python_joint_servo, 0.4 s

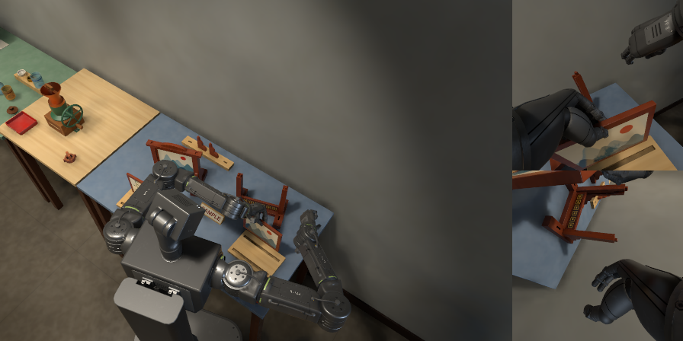R joints 94 94 -110 130 26 -37 4, 480 -390 1031, 56 -52 -65, 68 73 0, 31, tips 12 17 104, 20 61 105, 5 61 105, -8 34 56, -18 32 50. L joints 81 4 -93 107 42 -69 103, 413 -191 1014, -11 -38 -92, -96 26 0, 3, tips 12 -28 104, 20 -43 105, 5 -44 105, -9 -35 47, -18 -35 43. Torso joints 772. Base. Camera -416 -392 2523, 57 17 -81, 33 -94 4
right.servo_j([1.642, 1.648, -1.918, 2.265, 0.450, -0.653, 0.063])
right.gripper.move(0.031)
right.move_thumb(0.012, 0.017, 0.104)
right.move_index(0.020, 0.061, 0.105)
right.move_middle(0.005, 0.061, 0.105)
right.move_ring(-0.008, 0.034, 0.056)
right.move_little(-0.018, 0.032, 0.050)
left.servo_j([1.417, 0.076, -1.628, 1.861, 0.726, -1.204, 1.801])
left.gripper.move(0.003)
left.move_thumb(0.012, -0.028, 0.104)
left.move_index(0.020, -0.043, 0.105)
left.move_middle(0.005, -0.044, 0.105)
left.move_ring(-0.009, -0.035, 0.047)
left.move_little(-0.018, -0.035, 0.043)
torso.move(0.772)
base.move(0.000, 0.000, 0.000)

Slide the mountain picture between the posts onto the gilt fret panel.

right.servo_j([1.643, 1.651, -1.916, 2.267, 0.457, -0.654, 0.057])
right.move_thumb(0.013, 0.017, 0.104)
right.move_index(0.020, 0.060, 0.105)
right.move_ring(-0.008, 0.034, 0.055)
left.servo_j([1.605, 0.140, -1.544, 1.749, 0.953, -1.212, 1.749])
left.gripper.move(0.000)
left.move_thumb(0.019, -0.067, 0.079)
left.move_index(0.014, -0.021, 0.092)
left.move_middle(0.003, -0.025, 0.092)
left.move_ring(-0.009, -0.035, 0.048)
torso.move(0.771)
